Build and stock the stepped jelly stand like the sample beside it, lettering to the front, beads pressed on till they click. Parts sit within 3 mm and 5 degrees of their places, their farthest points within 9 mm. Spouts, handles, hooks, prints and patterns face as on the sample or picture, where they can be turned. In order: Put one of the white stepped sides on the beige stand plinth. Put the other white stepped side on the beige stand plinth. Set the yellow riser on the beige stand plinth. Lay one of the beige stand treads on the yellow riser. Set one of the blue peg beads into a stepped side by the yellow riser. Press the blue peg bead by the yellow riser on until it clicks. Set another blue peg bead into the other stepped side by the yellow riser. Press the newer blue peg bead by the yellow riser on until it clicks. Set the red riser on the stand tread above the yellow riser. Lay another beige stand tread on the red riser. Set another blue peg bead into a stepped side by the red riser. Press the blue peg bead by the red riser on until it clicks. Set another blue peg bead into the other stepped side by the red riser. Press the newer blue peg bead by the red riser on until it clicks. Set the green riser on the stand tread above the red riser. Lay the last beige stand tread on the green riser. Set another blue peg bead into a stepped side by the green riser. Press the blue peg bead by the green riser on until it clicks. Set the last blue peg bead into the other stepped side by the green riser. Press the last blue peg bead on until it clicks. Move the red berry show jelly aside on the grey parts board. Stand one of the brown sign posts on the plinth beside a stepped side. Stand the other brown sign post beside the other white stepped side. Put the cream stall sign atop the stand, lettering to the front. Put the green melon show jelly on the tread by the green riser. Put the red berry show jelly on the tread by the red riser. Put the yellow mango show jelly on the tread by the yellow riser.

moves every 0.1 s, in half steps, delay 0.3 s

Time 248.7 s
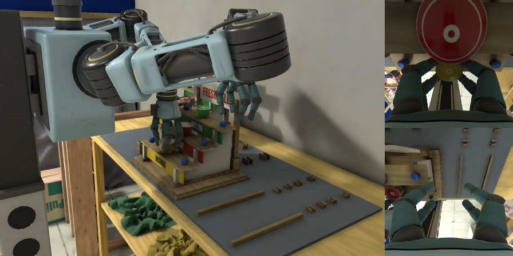C518 R534556463500600500554500416054t519464631i519535631m481535631r481465631e529508387 L487589489501600501553500415025t518521631i519480631m481480631r481522631e455507553

R493494497 Lt500496499i500505499m500505499r500494498
R489488495 L497498501t500499500i500502500m500502500r500498500
R486484492 Lt500501500i500499500m500499500r500501500
R483484493 Lt500503500i500497500m500497500r500503500
Lt500505500i500495500m500495500r500505500
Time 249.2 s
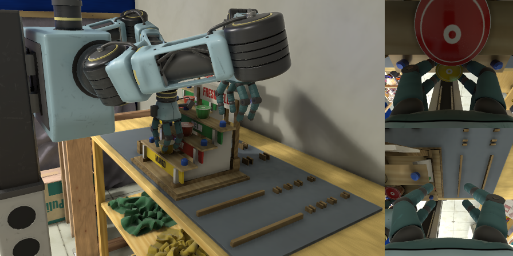C518 R533556463500600500554500416054t519464631i519535631m481535631r481465631e528508387 L487589489501600501553500415026t518521631i519480631m481480631r481522631e455508553

R492494499 Lt500518500i500481500m500481500r500518500
L498498499t500522500i500477500m500476500r500522500
L498496499t500517500m500480500r500518500
L498486499
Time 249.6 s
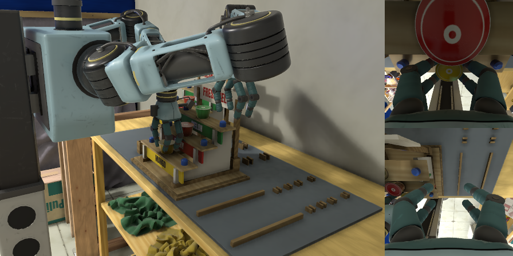C518 R531554462500600500554500416054t519464631i519535631m481535631r481465631e528508386 L487589489501600501553500415033t518525631i519476631m481476631r481525631e455508553

L497472503i500496500
L492454509i500499500m500499500
L484438517
L470426535
